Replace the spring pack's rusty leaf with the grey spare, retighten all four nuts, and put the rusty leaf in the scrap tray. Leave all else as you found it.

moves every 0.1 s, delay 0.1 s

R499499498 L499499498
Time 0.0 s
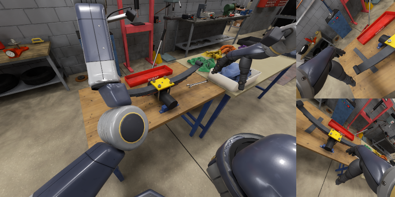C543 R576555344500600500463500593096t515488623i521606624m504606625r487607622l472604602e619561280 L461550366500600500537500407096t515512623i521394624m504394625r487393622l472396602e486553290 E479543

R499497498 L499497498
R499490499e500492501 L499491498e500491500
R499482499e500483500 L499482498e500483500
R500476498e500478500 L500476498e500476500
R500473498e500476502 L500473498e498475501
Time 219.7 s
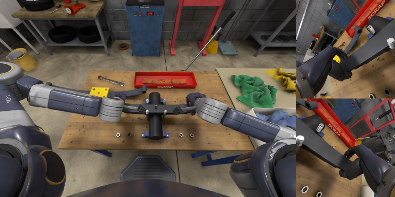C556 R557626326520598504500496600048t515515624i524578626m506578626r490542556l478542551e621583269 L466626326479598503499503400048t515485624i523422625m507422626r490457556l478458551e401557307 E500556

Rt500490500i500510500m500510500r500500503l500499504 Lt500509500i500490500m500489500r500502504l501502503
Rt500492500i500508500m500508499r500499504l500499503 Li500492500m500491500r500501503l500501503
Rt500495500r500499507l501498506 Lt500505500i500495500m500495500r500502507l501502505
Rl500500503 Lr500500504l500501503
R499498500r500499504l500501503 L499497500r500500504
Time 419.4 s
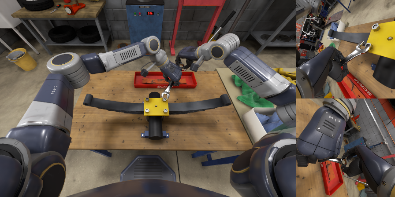C556 R545599378507596528426486566017t514534622i526568627m506564627r490543556l478542551e612571293 L531613356515596524412501548000t516460606i519450607m507455563r490457556l478458551e433560322 E500556

R468500510501481500500t503516494i497487497m500494498 L482499502500482500500e478489495
R468500509500482500500t502513495i497488497 L483499502500481500500e480485495
R467499507500482500500t502512496 L483499503500481500500e484483495
R467500506501481500500t502513495 L483499503500482500500e484483494
R467499506501481500500t503516494i497487497 L483499503500482500500e487480494
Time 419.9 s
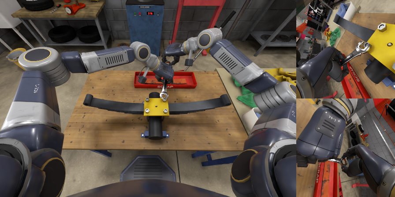C556 R529600383498596529409486539018t514534622i526568627m506564627r490543556l478542551e603572303 L523613358506596528402501518000t516460606i519450607m507455563r490457556l478458551e425554320 E500556

R468500505500482500500t503519493i497486496m500492497 L483500503500482500500
R471499503500484500500t502512496i497488497m500494498 L485499503500483500500
R474499502500485500500t502515495i497487497 L487499502500485499500
R477500501501487500500t502512496i497488497 L489499502500487500500
R480500500501489500500 L490499502500488500500
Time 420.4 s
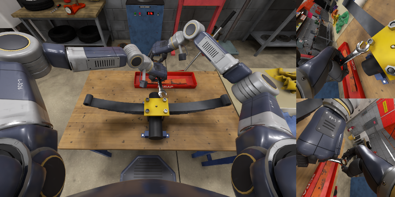C556 R512600386488596527401486507017t514534622i527568627m506564627r490543556l478542551e588572313 L514614361497596528401502485000t516460606i519450607m507455563r490457556l478458551e420543317 E500556

R488499499500493500500 L494499500500493500500
R496499499 L498499499500497500500
Re499497501
Le502496500
hold
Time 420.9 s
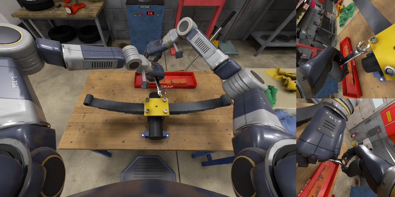C556 R506600386485596526401486496018t514534622i526568627m506564627r490543556l478542551e583571316 L511614362494596528404502474000t516460606i519450607m507455563r490457556l478458551e420538316 E500556

hold
hold
hold
R498505498500499501500 L498505498500500501500
R497510497 L497510497500499501500
R499511495 L499510495
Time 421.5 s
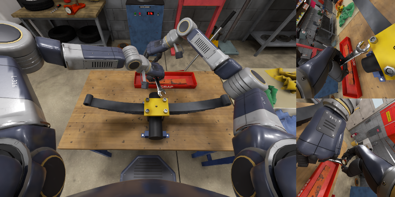C556 R505602386484595525401485496018t514534622i526568627m506564627r490543556l478542551e582573316 L511616361493596528404501474000t516460606i519450607m507455563r490457556l478458551e421538316 E500556

R501509493 L502508493500500500500
R503505493 L503504492
R503502493 L503501492
R504500496 L504500496
R505499499 L505499499500501500500
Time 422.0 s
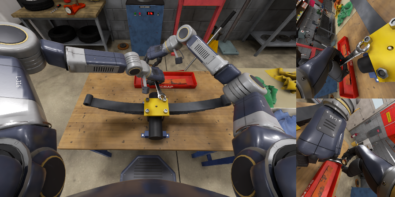C556 R506605384484595525401485496018t514534622i526568627m506564627r490543556l478542551e585575314 L512619359493596527404500473000t516460606i519450607m507455563r490457556l478458551e422539317 E500556

R509499501499504501500 L506499501500504500500
R514499502499508501500 L508499501500507500500
R516499502500509500500e513499493 L509499500500508500500
R516500500501508499500e513498493 L509499499500509500500e503512503
R516499499500509500500 L508499498500509500500e502513503
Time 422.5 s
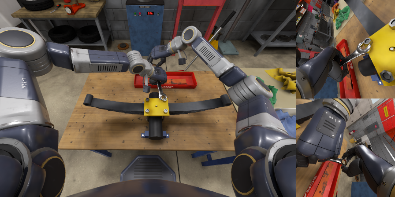C556 R513605385487595527401484507018t514534622i526568627m506564627r490543556l478542551e591575311 L516619360496596528401500484000t516460606i519450607m507455563r490457556l478458551e423543318 E500556

R515499499500509500500t502514495 L507499498500509500500e502515503
R510500498500506500500t502513496m500495498 L505500498500506500500e501512502
R504500496500503500500 L501500496500503500500e501505501
R501500495 L500500494
R500500494 L500500494
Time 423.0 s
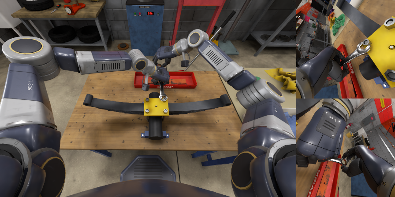C556 R519606384490595528403484518018t514533623i526568627m506564627r490543556l478542551e595576308 L519619359499596528400500495000t516460606i519450607m507455563r490457556l478458551e423547319 E500556

R500500495 L500499495
hold
hold
hold
hold
hold
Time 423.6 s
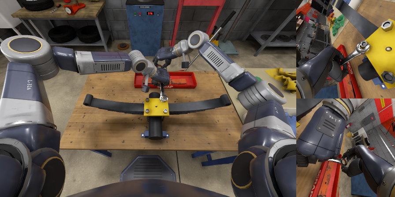C556 R519606383490596528403484518018t514533623i526568627m506564627r490543556l478542551e596576307 L519620358499596528400500495000t516460606i519450607m507455563r490457556l478458551e423547319 E500556

hold
R499499499
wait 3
R501499496 L500500496
R503500494500501500500 L502500494501502500500
R510500495500506500500 L505499496501506500500
R516499497500510500500 L508499498500510500500
R520499498500512500500 L509500499500512500500
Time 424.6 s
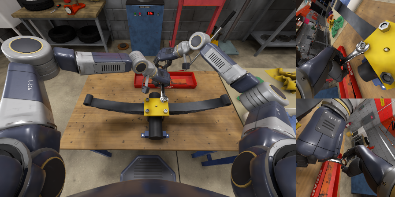C556 R522606382491595528404484524018t514534623i526568627m506564627r490543556l478542551e600577304 L521620357500596529400500501000t516460606i519450607m507455563r490457556l478458551e424550320 E500556

R522500498500513499500t503514495m500494498 L510500499500513499500
R522500496500513500500t503516494i497487497m500493498e516495487 L510499499500513499500
R521499496500512500500t503519492i496486496m500492497e514496488 L509499498500512500500
R514500497500508499500i496485496m500491497 L506499498500507500500
R506500498
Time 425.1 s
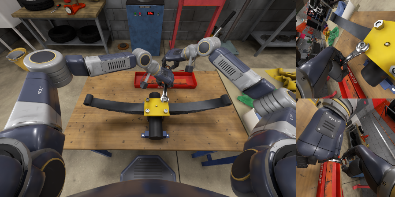C556 R532606381497596530412484544017t514535622i526569627m506565627r490543556l478542551e607576298 L526620356507596527403501524000t516460606i519450607m507455563r490457556l478458551e428558321 E500556

hold
hold
R507499497500504500500 L502499499500504501500
R513499496500507500500 L505499498500507501500
R511500497500505499500 L504499498500505500500
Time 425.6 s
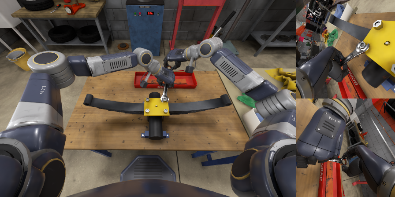C556 R535606380499595530414484548017t514535622i526569627m506565627r490543556l478542551e609576296 L527620356508596527404500529000t516460606i519450607m507455563r490457556l478458551e430560321 E500556

R505500498500502499500 Le503499501
hold
hold
R512499495500508499500 L505499497501507500500
R523499490500515499500 L511499495501515500500
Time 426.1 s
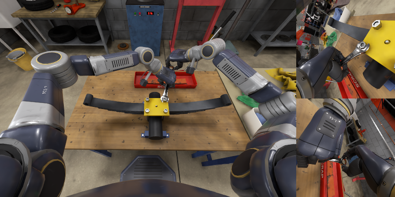C556 R537606380500595530416484552017t514535622i526569627m506565627r490543556l478542551e610576294 L528619356510596527405500533000t516460606i519450607m507455563r490457556l478458551e431560322 E500556

R528499487500517499500e515497481 L513499494500517500500
R526500486500516500500t504519492e512497483 L512499494500516500500
R516500491500510500500 L507499495500510500500
R506500496499504499500
hold
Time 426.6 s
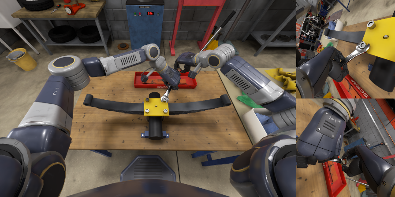C556 R547606375507595529431483571017t514536622i526569627m506565627r490543556l478542551e615576287 L533620354516596524417500555000t516460606i519450607m507455563r490457556l478458551e438564323 E500556

hold
R511499491500507499500 L504499496500507500500
R520499484500514499500 L509499493500514500500
R523500481499517500500 L511499491500516500500
R521500480499517500500 L509499491500516500500
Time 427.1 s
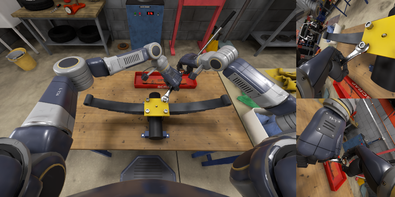C556 R553606371511595528442484580017t514536622i526569627m506565627r490543556l478542551e618577281 L536620352519596521425501566000t516460606i519450607m507455563r490457556l478458551e444565323 E500556

R513499486500511499500 L505499494500510500500
hold
R501500498
hold
R502500497499501499500 L500499498
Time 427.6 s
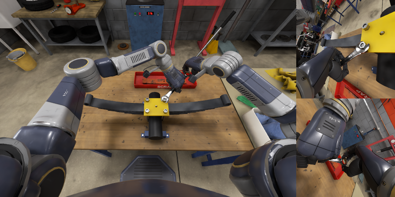C556 R557606367515595527452483586017t514536622i526569627m506565627r490543556l478542551e619578279 L538620351522596518433501574000t516460606i519450607m507455563r490457556l478458551e447566323 E500556

R505499493499505499500 L502499496500504500500
R509499489499508499500 L503499495500508500500e511496500
R508500490499506499500 L503499496501506500500e509498500
Rt504514494i495479495m499486495 L501499497e504500500
hold
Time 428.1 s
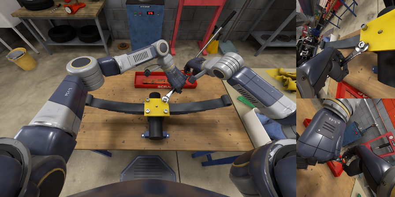C557 R559606365516595525458483589016t514540620i528574628m506569628r490543556l478542551e620579277 L539620350523596517439501579000t516460606i519450607m507455563r490457556l478458551e450565323 E500556

L501499497500500500500
hold
hold
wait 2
L501498497t503489494i502509494m500500499r499499498l500499499
L501498496t502495497i501504497m500499497l500499498
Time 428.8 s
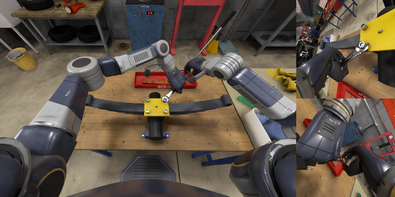C557 R559606364516595525458483589016t514541620i528574628m505569628r490543556l478542551e620579277 L540620349523596517439501579000t516460606i519450607m507455563r490457556l478458551e451565323 E500556

Lt502499499i501501499m500499498
Rt505511495m501484494 Li501500499m500501502r500501501l501501501
Lt501499499m500502505r500502503l501502503
Lm500502505r500502504l501502504
R503501497499499499500 L499499498500498500500m500500504r500501504
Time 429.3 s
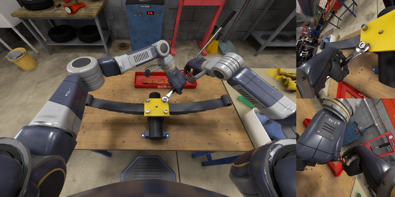C557 R559606364516595525458483589016t515541620i528574628m506569628r490543556l478542551e620579277 L540620349523596517439501579000t517460606i520449607m507456564r490458557l478459552e450565323 E500556

R499501502499495499500e500494505 L497499501500494500500l501500502
R494500506499492499500i494475494 L495499502500491500500m500500502
R490500508499491499500 L494498503501490500500
R490500508500492500500t504516494i495480495m500490496 L494499503500492500500t501497499i500503499l500500501
R493500504500495500500 L496499502500496500500t502492496i501507496
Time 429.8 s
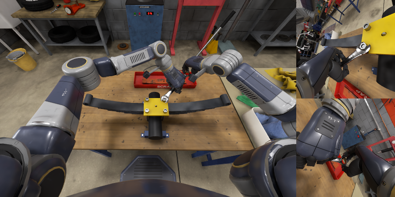C556 R556606369514595526448484584016t515535622i527569628m506563627r490543556l478542551e618577281 L537620351520596520429500571000t517460606i520449607m507456568r490458560l479459554e444565323 E500556

Rt504516494i496484495m500494497 Lt502488493i501511493m500500498r500500499l500500499
R498499499t503511497i496486496m500495498 Lm500500497r500499497l500499498
Rt503512496i496485496 Lt502488493i498510494
Rt503511497i496486497 Li500511493m500500497l500499498
Rt503512496 L498498499i502512492m500499498r500499498l500499498
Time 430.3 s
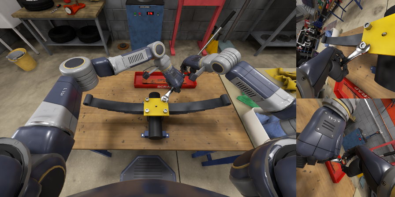C556 R555606370513596527445485582017t515534622i526569627m506564627r490543556l478542551e618576281 L537620352520596520428500569000t515459606i520449608m507456565r490457558l478459553e444565323 E500556

L497498500
L497498500m500499499
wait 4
R499499498
R500499499 L499498499
R500499500 L499498500
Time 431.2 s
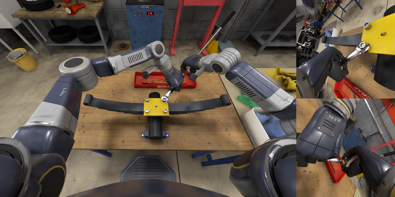C556 R555606370513596527445485582017t515534622i526569627m506563627r490543556l478542551e618576281 L536620352520596520428500569000t515459606i519449608m507455563r490457556l478458551e444565323 E500556

R500498502 L500498502
R501498504 L501497503
R502498505 L502497504
R503496506t502514495 L503496506
R503495506t502516494i497486496 L503496506
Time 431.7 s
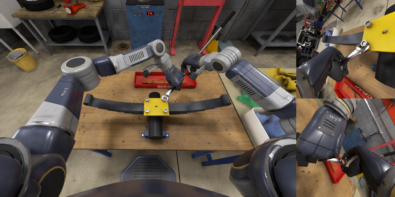C556 R556606372513596526445485582017t515534622i526569627m506563627r490543556l478542551e618576282 L538619355520596520428500569000t515459606i519449608m507455563r490457556l478458551e447565324 E500556

R502497503t502513495 L501497503
Rt502512496i497487496m500496498 L499497499
hold
hold
L499499499
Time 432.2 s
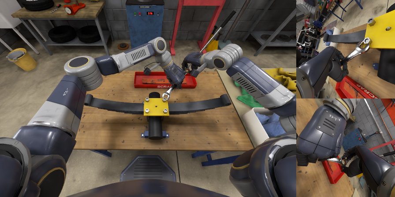C556 R557605373513596527445485582017t514534622i526569627m506563626r490543556l478542551e618575283 L538618356520596520428500569000t515459606i519449608m507455563r490457556l478458551e448564324 E500556

hold
R500497501 L500496501
R501492505 L502492504
R502488506 L502488505
R501485504 L501485503e507489501
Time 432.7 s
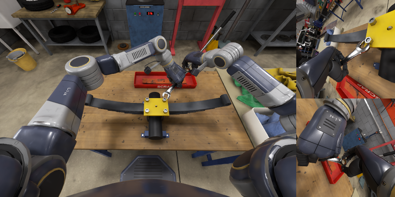C556 R558603375513596526445485582017t514534622i526569627m506563626r490543556l478542551e617574284 L539616358520596520428500569000t515459606i519449608m507455563r490457556l478458551e451563324 E500556

R494486503500498500500 L495487501500497500500
R483493504500493500500 L486493500500492500500
R472498506500489500500e491497516 L479498500500489500500
R466500508500487500500e488495520 L475499500500487500500
R463500508501485500500 L473499500500485499500
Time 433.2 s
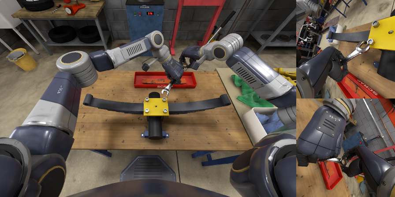C556 R551599378510596527438485577017t514534622i526568627m506563626r490543556l478542551e615571289 L534612359517596522421500562000t515459606i519449608m507455563r490457556l478458551e443560324 E500556

R461500507501484500500 L472499499500484499500
R458499507500483500500 L471499499500483500500e466494492
R457499507500483500500 L470499499500483500500e468491491
R457500506501483500500 L470500500500483500500e470489490
R456500505501483500500t502515495m500495498 L470500500500483500500e473489489
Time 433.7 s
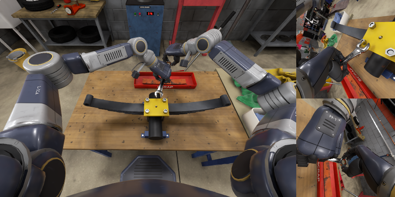C556 R527599383501596529416485551017t514534622i526568627m506563626r490543556l478542551e602571304 L517613359509596527405500531000t515459606i519449608m507455563r490457556l478458551e420556318 E500556

R456499505500483500500t501512496i498488497m500496498 L471499500500483500500e473487487
R456500503500483500500t502514495i498487497 L471500500500483500500e478486488
R457499502501483501500t502516494i497486497m500495498 L471499500500483500500e479486487
R457500502501483500500t502512496i497488497m500496499 L471499500500483500500e482484487
R458500501500483500500 L473500500500484500500e485481487
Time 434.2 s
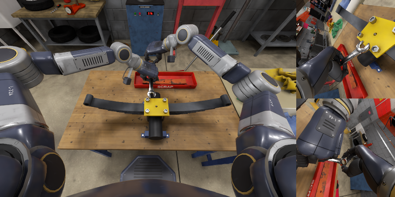C556 R502600386491596528403485521017t514535622i526569627m506563626r490543556l478542551e584571316 L501613360500596528400501499000t515459606i519449608m507455563r490457556l478458551e407547311 E500556

R461499500500485500500 L475499500500485500500
R466499499501487500500t502515495i497486497m500495498 L478499500500486500500
R471499499501488501500t502512496i497487497m500496498 L481499500500488500500
R480500498500491501500 L487499500500492500500
R491500498500496500500 L494499499500496501500
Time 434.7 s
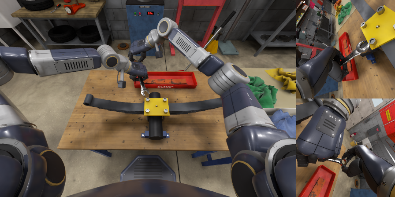C556 R483599386484596525401484495017t514534622i526569627m505563626r490543556l478542551e566569322 L488613361493596527404501473000t515459606i519449608m507455563r490457556l478458551e402539305 E500556

R498499499
hold
hold
L501499499
hold
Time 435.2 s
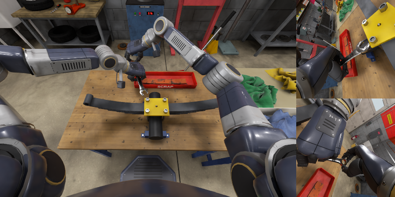C556 R481599386483596524401485493017t514534622i526569627m505563626r490543556l478542551e565569322 L487613361492596527404500471000t515459606i519449608m507455563r490457556l478458551e402538305 E500556

hold
hold
R502499498 L502500498
L503500498
hold
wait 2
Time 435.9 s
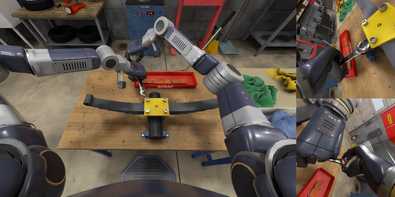C556 R482599386483596524401485493017t514534622i526569627m505563626r490543556l478542551e565569322 L488613361492596527404500471000t515459606i519449608m507455563r490457556l478458551e403538305 E500556

R499505498499500500500 L499503497499500499500
R498510496 L498508495
R499511494499500500500 L499509494499500500500
R502508493e504503499 L502507492e502499502
R504505492 L504505492e503496502
